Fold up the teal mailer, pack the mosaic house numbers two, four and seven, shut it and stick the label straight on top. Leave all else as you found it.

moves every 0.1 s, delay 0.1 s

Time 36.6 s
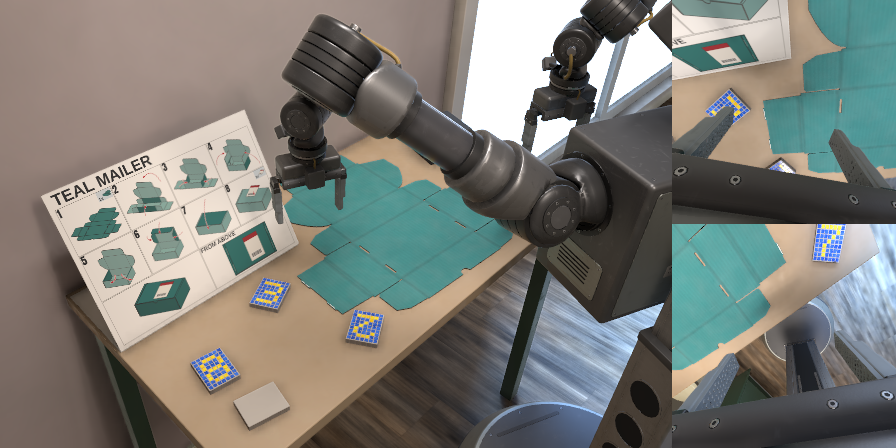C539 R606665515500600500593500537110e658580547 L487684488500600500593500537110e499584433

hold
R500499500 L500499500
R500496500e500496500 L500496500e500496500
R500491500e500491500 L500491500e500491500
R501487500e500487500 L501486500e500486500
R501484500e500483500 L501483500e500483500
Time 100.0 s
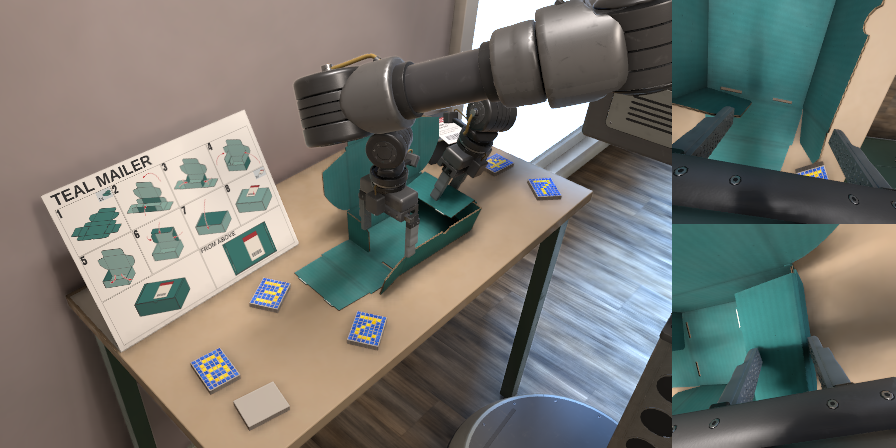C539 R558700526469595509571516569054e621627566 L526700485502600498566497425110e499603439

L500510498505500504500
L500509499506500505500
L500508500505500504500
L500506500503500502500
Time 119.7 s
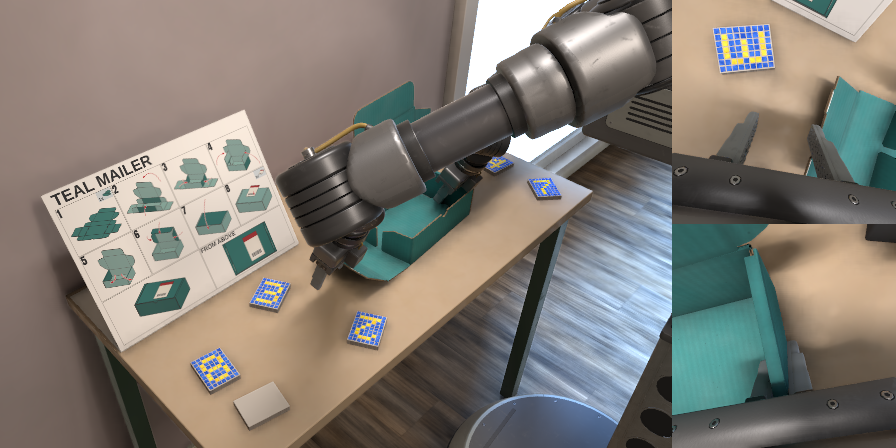C539 R560716543469591527566500575009e625627569 L496703466477594523558494581058e498606396

L516498523501508491500e496498517
L517503526499509491500
L514510522496507492500
L510515516494504493500
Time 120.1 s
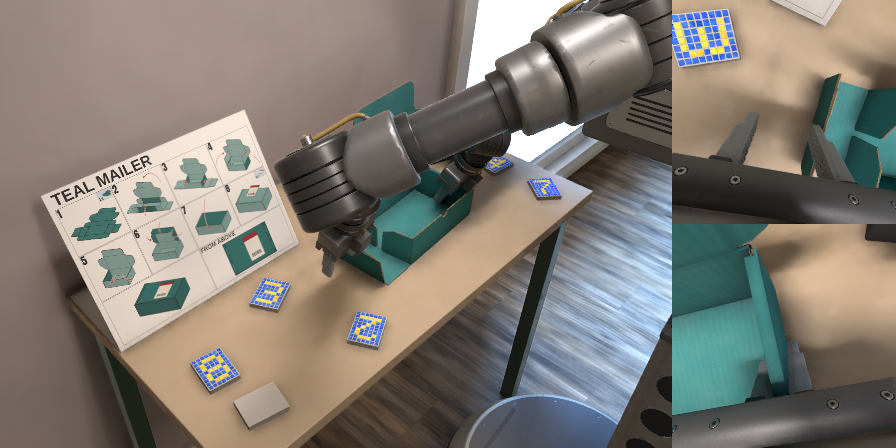C539 R560716543469591527566500575009e625628568 L503704475491597524565488575058e497606405

L504519506493502496500
L500521499492500498500
L497527495490499500500
L495523497491499501500
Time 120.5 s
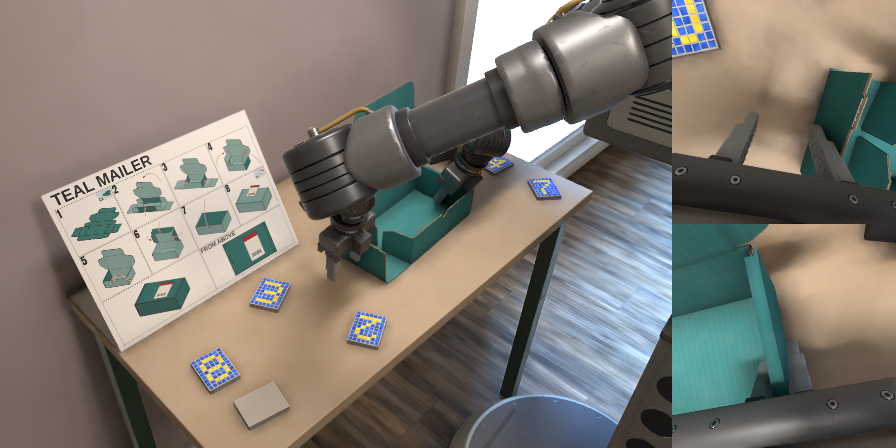C539 R560716543469591528566500575009e625628569 L503712475495599513565493575058e498610414

L498516500493499501500
L501511501495499501500
L503505505
L504501506501500500500
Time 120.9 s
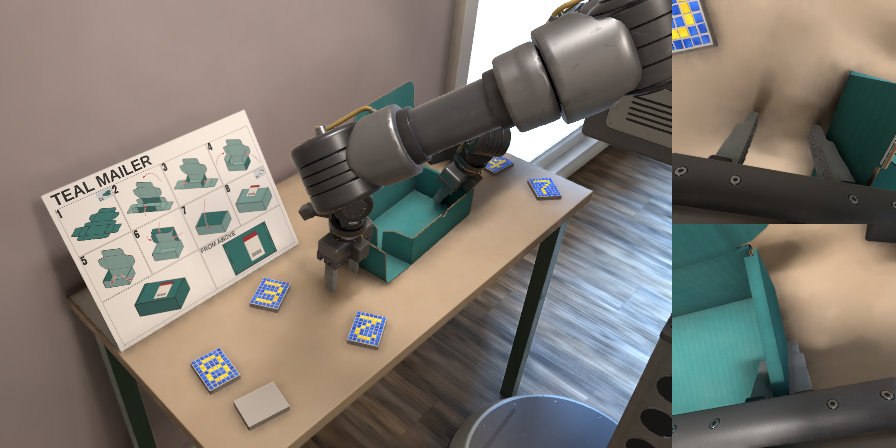C539 R560716543468591528566500575009e625628569 L503717476494600506565499576058e500613420

L505496508505501498500
L506493509508502495500e496494486
L507489510512502493500e495493478
L507487511516502492500e496494470
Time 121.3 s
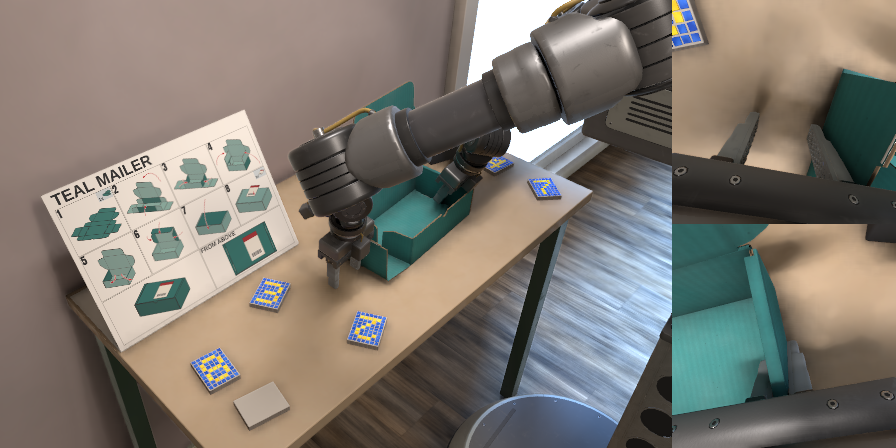C539 R560716543468591528566500575009e625627569 L504715477498599513565491575056e500612418

L508486512518503491500
L508486513519504490500
L509487515519504490500
L510487516519504490500
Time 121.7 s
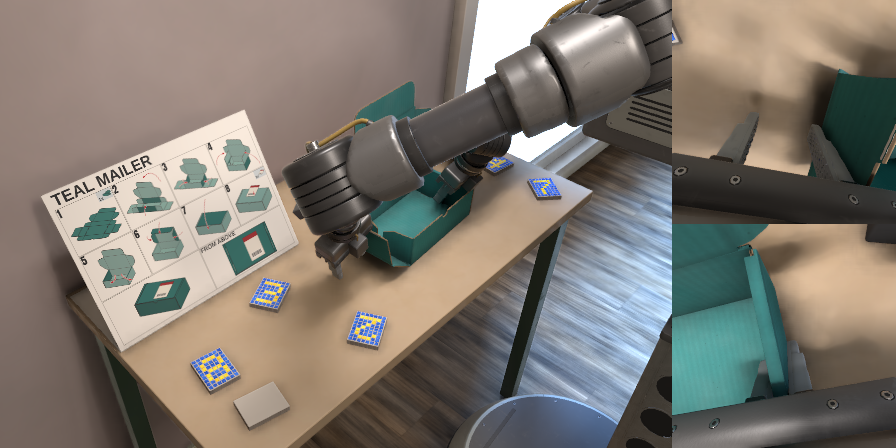C539 R560716542468591528566500575009e625627569 L507709481515591538564462567057e499610404

L512487517518504491500
L512486517517503491500
L515486518516503491500
L517487518514503491500
